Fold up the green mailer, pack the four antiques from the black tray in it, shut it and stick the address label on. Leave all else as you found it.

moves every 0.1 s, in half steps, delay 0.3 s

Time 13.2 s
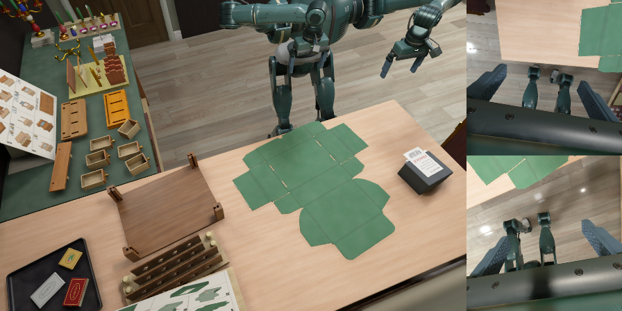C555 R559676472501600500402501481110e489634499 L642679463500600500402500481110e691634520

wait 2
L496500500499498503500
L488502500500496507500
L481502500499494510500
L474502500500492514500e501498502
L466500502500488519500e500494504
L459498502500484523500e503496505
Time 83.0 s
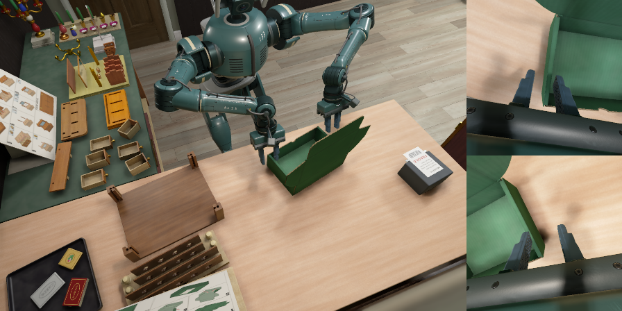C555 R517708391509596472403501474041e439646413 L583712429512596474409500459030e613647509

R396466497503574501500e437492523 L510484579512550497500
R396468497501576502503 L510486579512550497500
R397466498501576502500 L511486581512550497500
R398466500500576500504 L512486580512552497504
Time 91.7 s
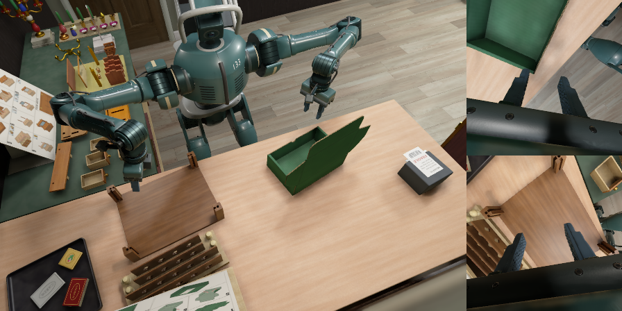C555 R412684357476597497491500600060e365647401 L564699434500600500431500573049e600655499

R395544450498484501497 L585560477501516497503
R395544450498484501500 L565572476501514497500
R395544450499486503497e486520516 L540584473499510498500e501508476
R394546448499486503500e492512510 L510588468499506498500
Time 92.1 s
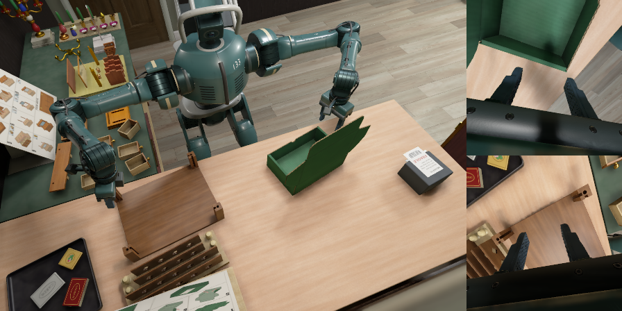C555 R390693347476597495480500598050e357658406 L582711429499600500440499580066e601662502

R394544448498484501497e495514503 L486582466499504498500
R393546449500484500500 L464552466
R395546450498484501496 L452518464
R401552449498484501500 L445500461
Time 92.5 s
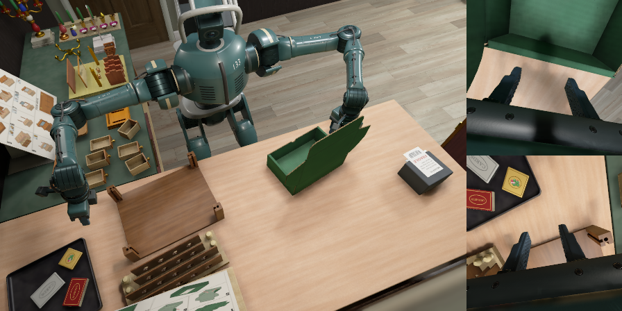C555 R365704336476597492469500595041e354664410 L590729422500600500446500584069e602664495

R405560451498484501497 L443498465
R411566452498486501500 L445500466
R418564457498488501500 L448500466
R446544468498492501500 L448500466
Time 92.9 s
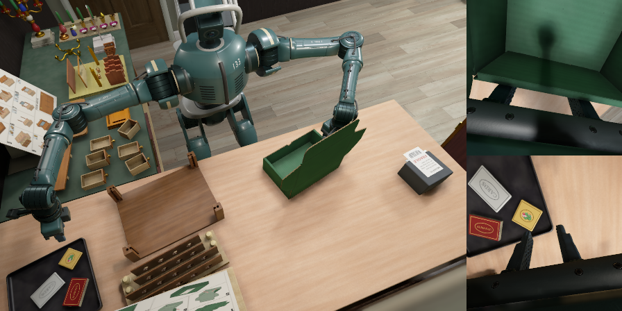C555 R346713327477597490459500591037e355664407 L582734416500600500447500585069e601664487

R478518483 L448500466
R498502494498498501500 L462498477
hold
hold
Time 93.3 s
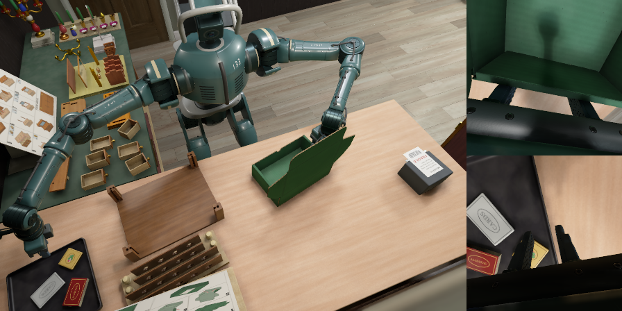C555 R330725319477597488452500588034e363666397 L570734409501600500447500585069e599663477

hold
hold
R495522508500498500496 L520480521496496505495e509492537
R491546515500498500494 L540458541493492511491e517490576
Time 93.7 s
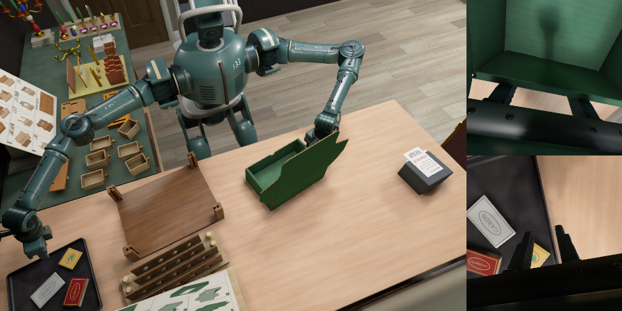C555 R330725318477597487451500587034e364666397 L565734406500600500447500585069e598663472

R491552515500498500500 L545442549490486514500
R496544505499498498494 L540438548490482514496
R502534499 L536438546490480514500
R502524499500500500478 L535436549490482514496
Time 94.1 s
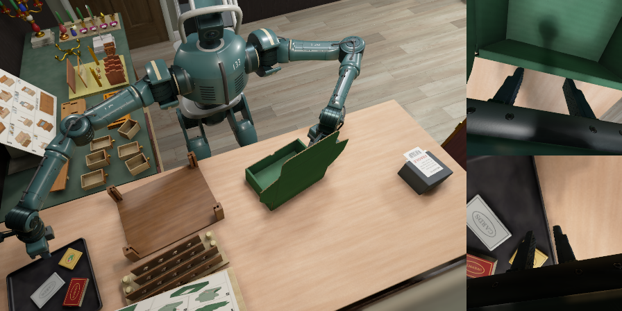C555 R328731320477596487451500587028e362668398 L571728411495600497443500582060e601662485

L535436549490482514500
L535442544489482512500
R498500501 L521464527494488509500
hold
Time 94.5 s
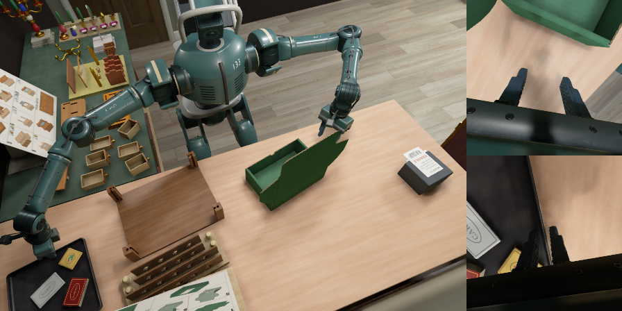C555 R328738320478597487450500587009e363670398 L578715421487598487433501574052e601664504

R500500500 L500498500
hold
R499500503 L500500500
R500500512
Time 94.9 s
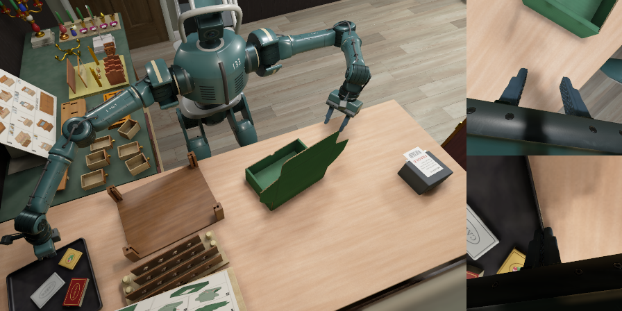C555 R328738320478597487450500587003e362670398 L582708426483597482428500569052e600665510

R503500524
R505500542
R507500557
R508498566
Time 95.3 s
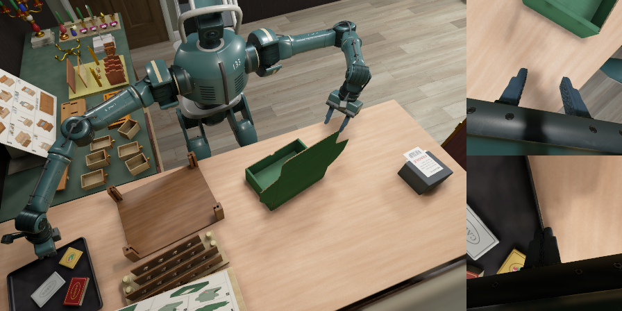C555 R328738323477597487451500587003e360670401 L582708426483597483428500569052e600665510

R510498565
R509498563
R510498565
R508498566
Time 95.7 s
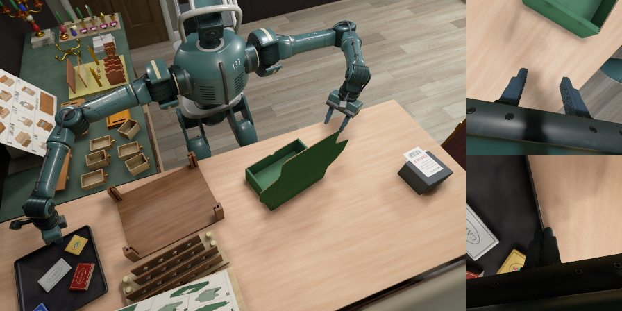C555 R330738333477596486450500587003e352671412 L582708426483597483428500569052e600665510

R510498565
R510498565
R510498565
R508498566
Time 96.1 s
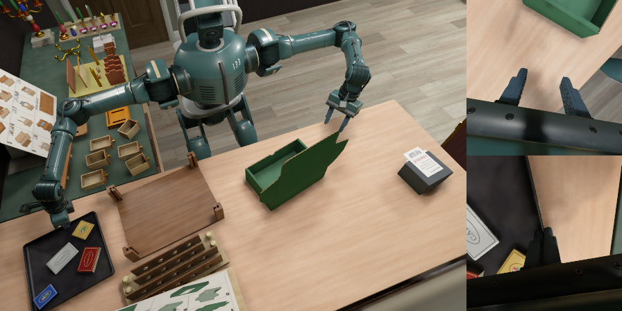C555 R332738347477596486450500587003e345676427 L582708426483597483428500569052e600665510

R508498561
R508498550
R506498536502500499513
R503500519
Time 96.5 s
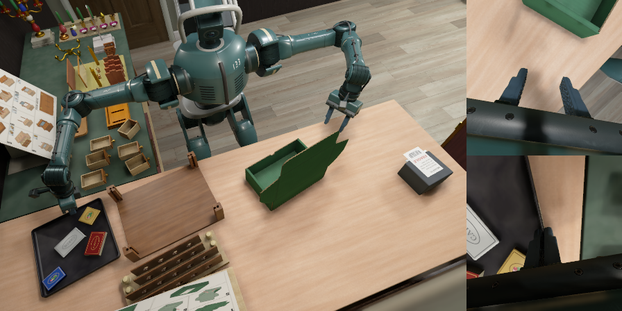C555 R334738360477596486450500587003e342680441 L582708426483597483428500569052e600665510

hold
hold
R500500500502500499506
R500494500
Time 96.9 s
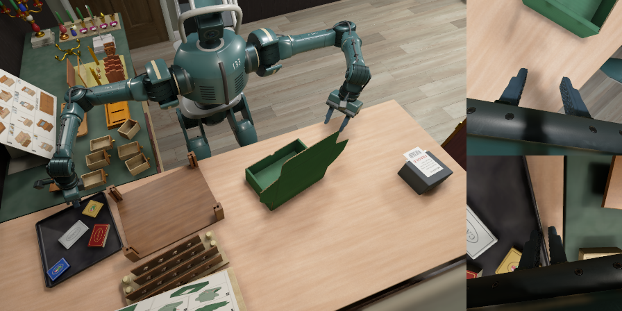C555 R335738367477596487450500587016e342681449 L582708426483597483428500569052e600665510

R501484494500500500509
R503458475498498501500
R505438447498494501506e503496453
R509446414499486503500
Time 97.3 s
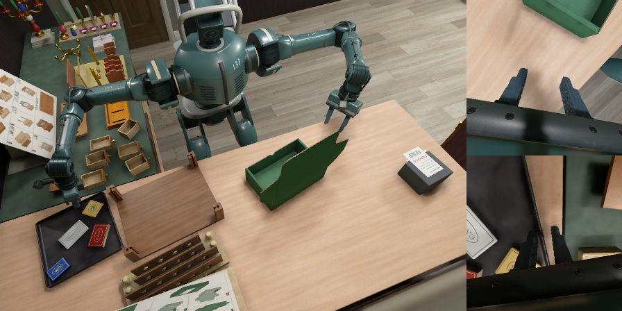C555 R334737367478597487450500587027e342681448 L582708426483597483428500569052e600665510

R513468393498482504506
R514482383496480505500
R514484383496480505505
R515482382496480505500
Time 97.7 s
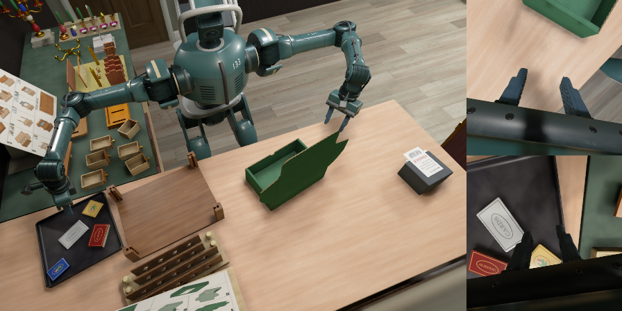C555 R336727354478596485444500583041e343679439 L582708426483597483428500569052e600665510

R514482380496480505505
R514482380496478505500
R515484389495480503500
R509490428495488503500
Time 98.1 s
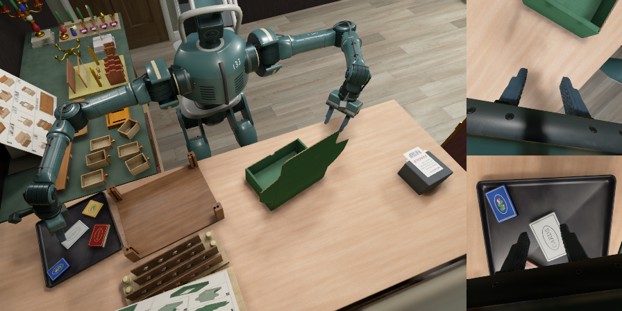C555 R339722326477595479432500573053e352670412 L582708426483597483428500569052e600665510

R502496473
hold
hold
hold
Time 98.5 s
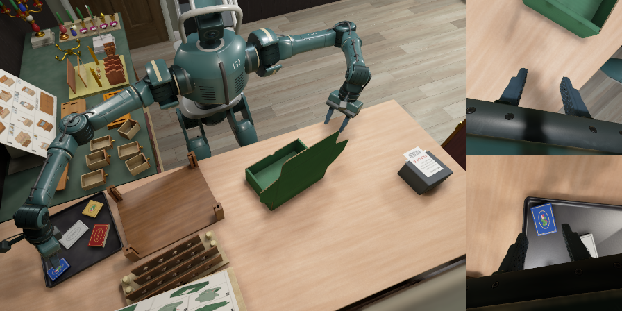C555 R341720310478594475425500567053e361668399 L582708426483597483428500569052e600665510

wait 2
R497502499
hold
R500500500
hold
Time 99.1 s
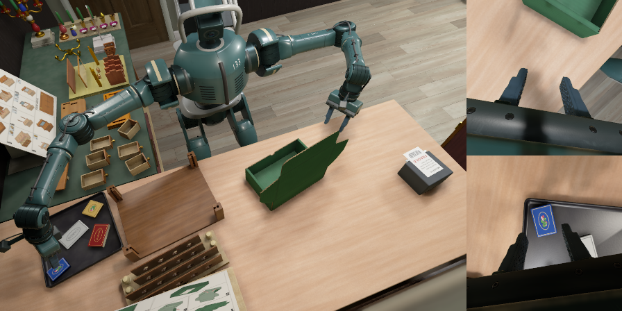C555 R341720311477594474425500567053e361668399 L582708426483597483428500569052e600665510

hold
R493542493503496498500
R489582486507492496500
R491584486e530522469
R497556495501498497500e514512484
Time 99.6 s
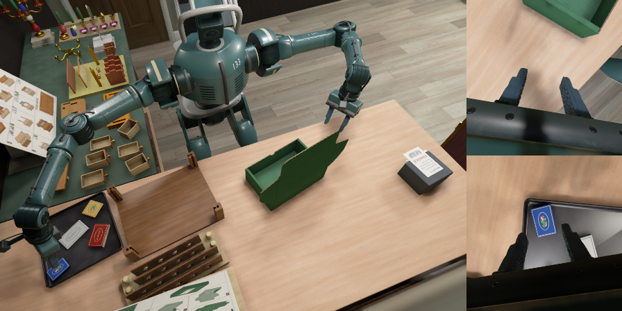C555 R341720310478594474425500566053e362668398 L582708426483597483428500569052e600665510

R500532500
R498522501
R502512499
hold
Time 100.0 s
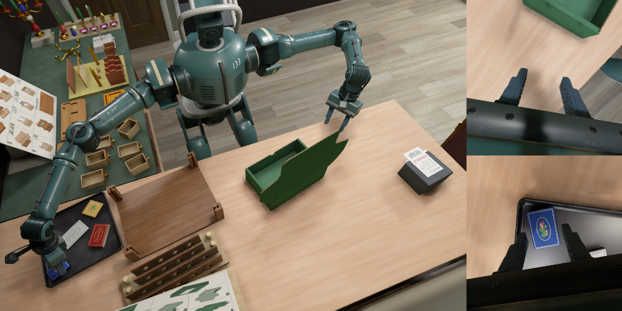C555 R339735309480595476423500564053e367672394 L582708426483597483428500569052e600665510

hold
R500500500500500500486
R500502500
hold
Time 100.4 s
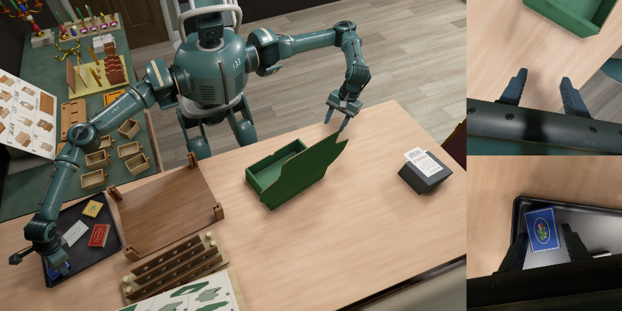C555 R339737308481595476423500564053e367673393 L582708426483597483428500569052e600665510

hold
hold
R500502500500500500492
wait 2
R517458508500496500500
R538414516501492502500
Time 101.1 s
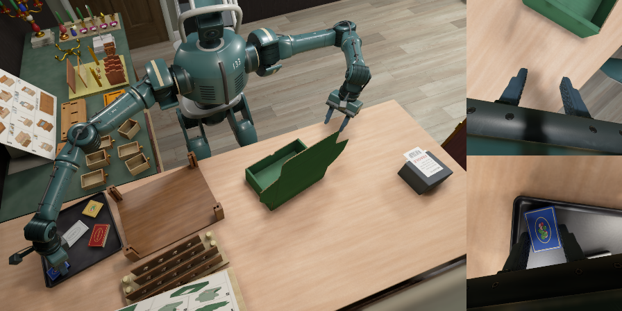C555 R339737308481595476423500564044e367673393 L582708426483597483428500569052e600665510

R562396527500488500500
R582414533500484500500
R601448540500478500500
R614478546500476500500
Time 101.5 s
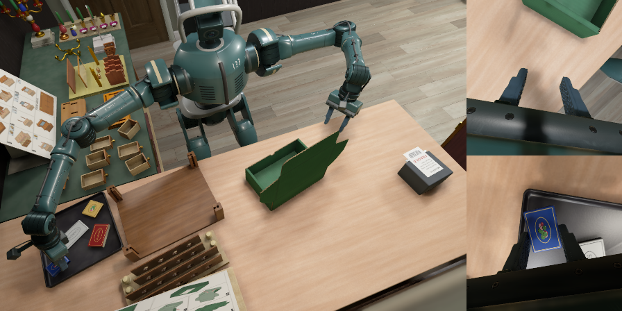C555 R344726311481595475421500561044e363669397 L582708426483597483428500569052e600665510

R620494552502476499500
R622496551502476499500
R622498551502476499500
R624498550502474499500
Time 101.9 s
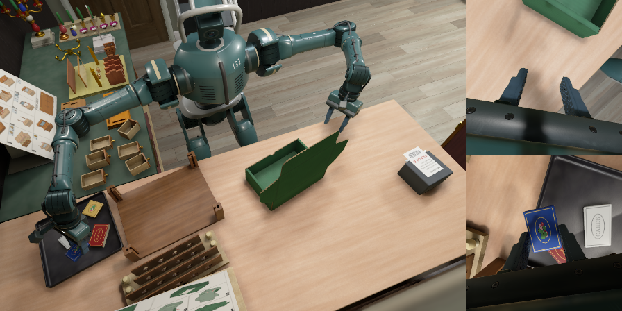C555 R366717319485595472412500548044e356668406 L582708426483597483428500569052e600665510

R624498550502474499500e510490489
R624496550502474499500e514486482
R624496550501476497500e522488472
R625498552502476499500e528486466
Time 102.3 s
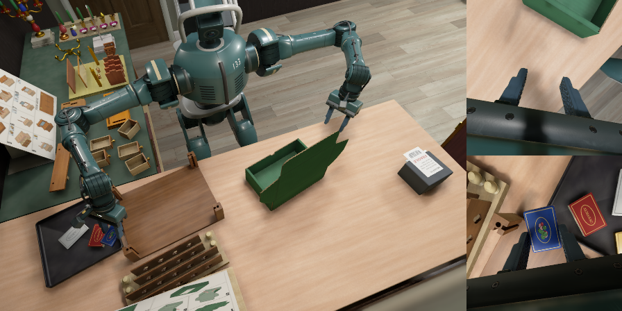C555 R395716331490595470405499530044e355668407 L582708426483597483428500569052e600665510

R622498551502476499500e534484460
R621496549500474500500e543476456
R621496549502474499500e550478452
R619494550502476499500e562478449
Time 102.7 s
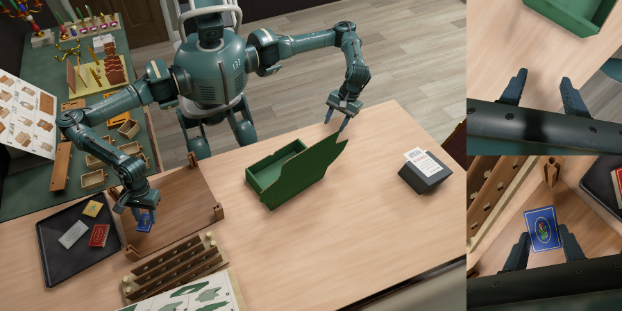C555 R420715341496595469401500513044e361665400 L582708426483597483428500569052e600665510

R620496552502476499500e569478447
R622496551499476498500e577476449
R622494551499474498500
R621496549500474500500
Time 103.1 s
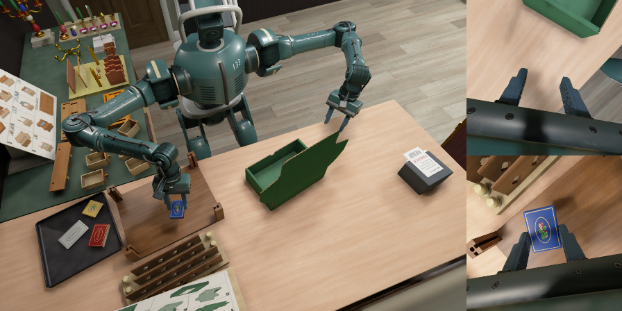C555 R446714352501595469400499495044e373660389 L582708426483597483428500569052e600665510

R621496549502476499500
R621496549502476499500e605482467
R619496550499476498500e608480477
R619496546499476498500
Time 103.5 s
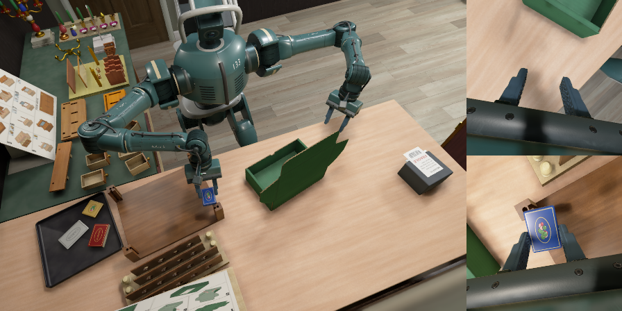C555 R468713361506595470402499479044e388657382 L582708426483597483428500569052e600665510

R624496528500474500500
R629498506502474499500
R632500495501476497500e612508505
R624504495499478498500e606506514
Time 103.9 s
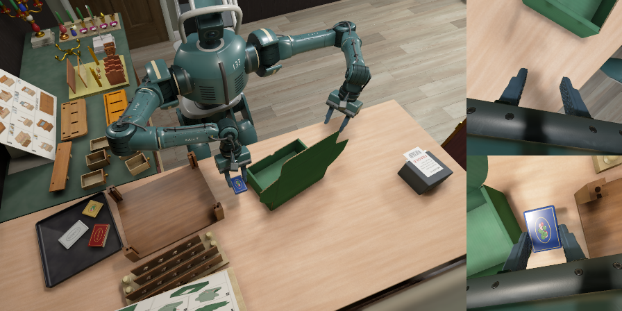C555 R497712371512595472408499460044e417654376 L582708426483597483428500569052e600665510

R591514497499484498500
R552534496
R520558494502500499500
R505576497504500502500
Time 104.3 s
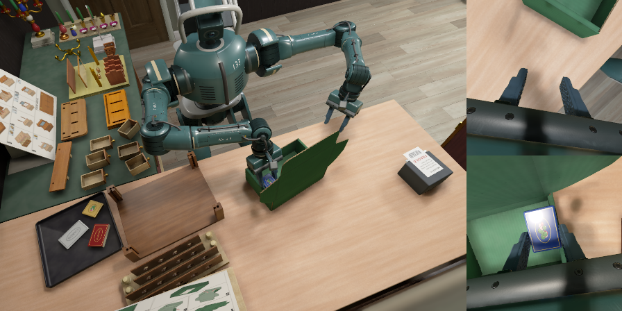C555 R522714370516595474416500446044e438656378 L582708426483597483428500569052e600665510

R500586500505500504500
R498582501505500504500
R498564501e510528501
R500540500
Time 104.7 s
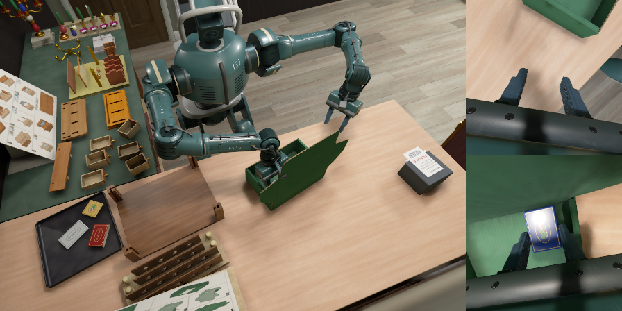C555 R524728370515596477416500446044e442664378 L582708426483597483428500569052e600665510

R500518500
R499506498500500500510
R497504499503500501506
hold
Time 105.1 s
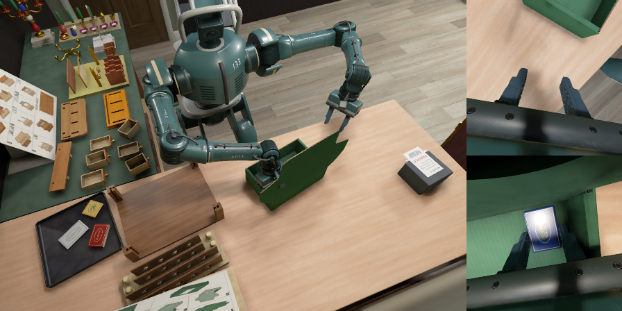C555 R524737370514596477416500446044e444668378 L582708426483597483428500569052e600665510

hold
hold
hold
hold
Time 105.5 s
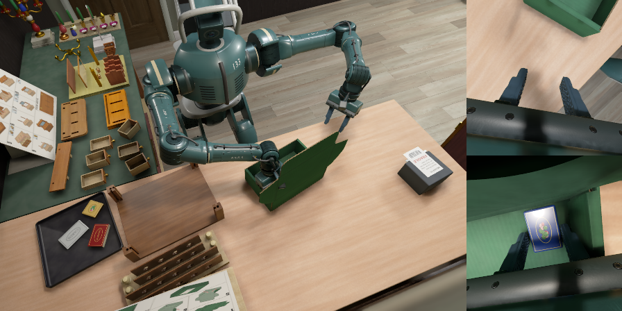C555 R524738370514597478416500446050e443669378 L582708426483597483428500569052e600665510

hold
R500498500
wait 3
R501498502
R501490502
R502456499
R501420497
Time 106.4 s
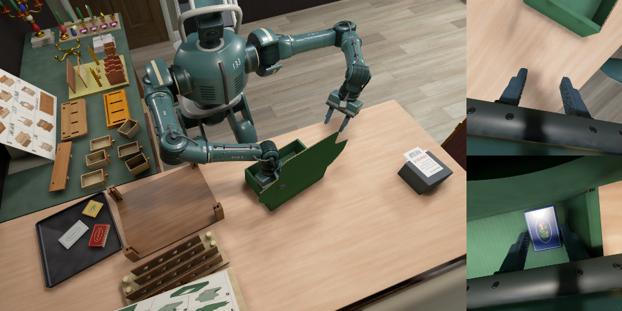C555 R524738370514597478416500446050e443669378 L582708426483597483428500569052e600665510

R500400500
R492404503501502502503e489446505
R447428510505510504500
R399458519509518506500
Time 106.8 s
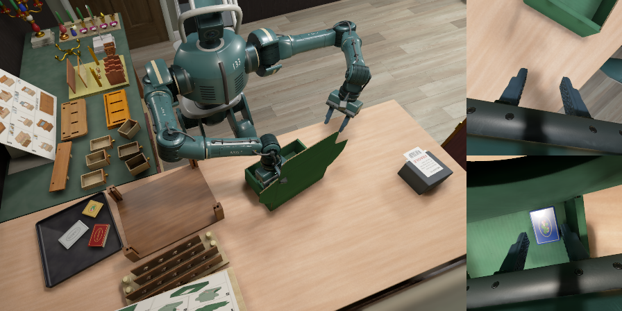C555 R524726370514597478416500446050e443665378 L582708426483597483428500569052e600665510

R370482523508524505500
R365496521504526502503e383486491
R364502513501526502500e377490500
R365504500500526500503e376498509
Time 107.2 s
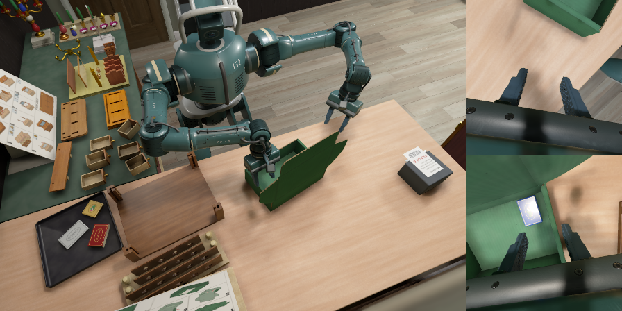C555 R507713373510598481410500456053e428655376 L582708426483597483428500569052e600665510

R366506485501526502500
R368506474501526502500
R367506468501526502500
R365506466501526502504
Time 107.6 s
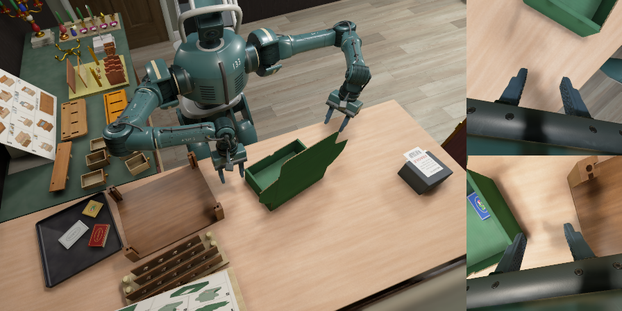C555 R479713374506598480404500473059e401655377 L582708426483597483428500569052e600665510

R365506466501526502500e383522562
R368506467500526500500e395520570
R371504468500526500500
R368504467501526502505
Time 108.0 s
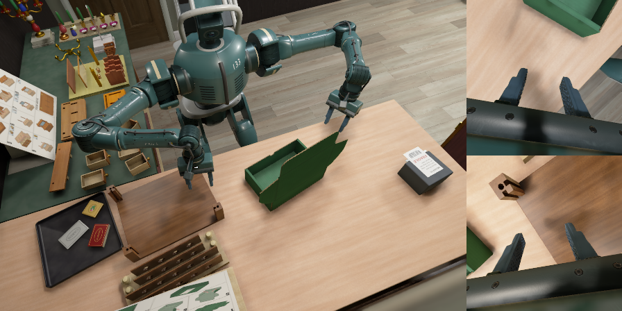C555 R455714368503598479401500489063e382658384 L582708426483597483428500569052e600665510

R368504467499526503500
R368504467498526501500
R370504466498526501500
R370504466501526502504
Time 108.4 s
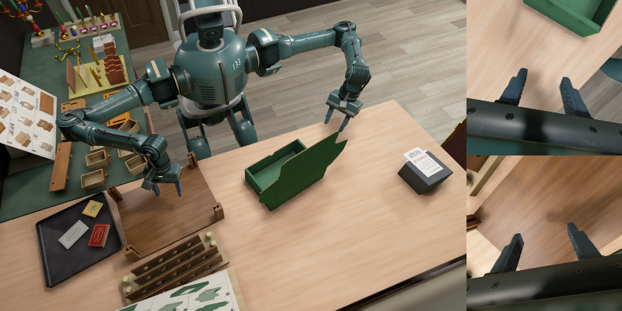C555 R427715361499598480400501507068e361664400 L582708426483597483428500569052e600665510

R370504466501526502500
R368504467501526502500
R368504467498526501500
R368504467498526501505e490514532
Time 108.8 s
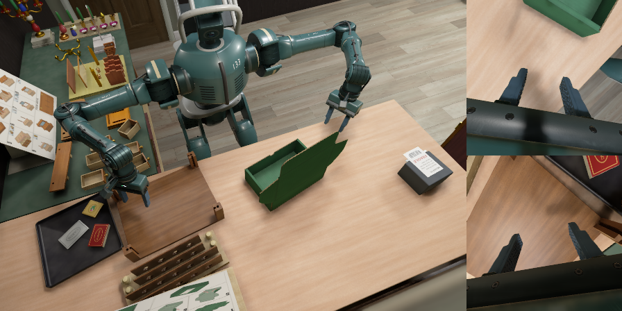C555 R399716354495598480403500526072e350671416 L582708426483597483428500569052e600665510

R371504468498526501500e494512520
R370504466499526503500e498508508
R370504466499526503500
R378504468500524500500
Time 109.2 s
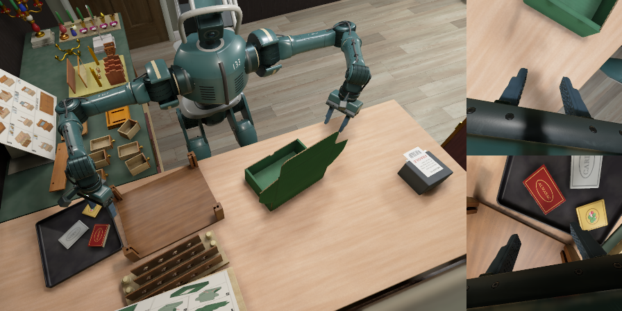C555 R368717347491598482411501546077e346675426 L582708426483597483428500569052e600665510

R423502480498516501500
R473500491
hold
R502498499
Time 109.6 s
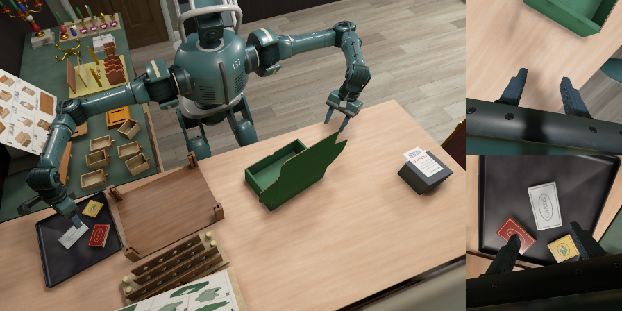C555 R344718342489598484420501560077e346674425 L582708426483597483428500569052e600665510

R501504497500500500503
R496524490502498499500
R493548481503498498500
R491560478505498497500
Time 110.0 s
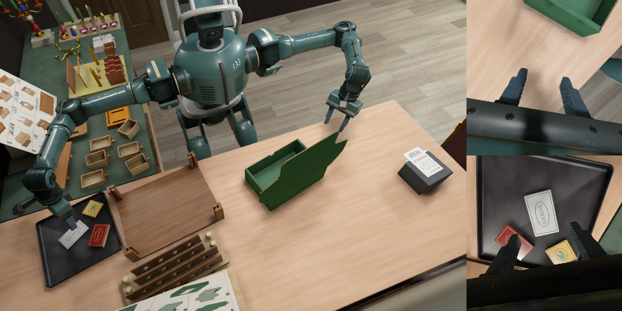C555 R344718341488598483420500560077e346674425 L582708426483597483428500569052e600665510

R490562480503498498500
R493554488502498499500
R498546497
R500534500
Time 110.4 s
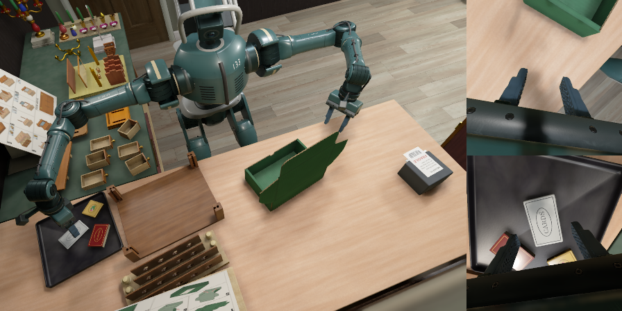C555 R342729337489598486419500559080e348673420 L582708426483597483428500569052e600665510

R500524500
R500512500
hold
hold
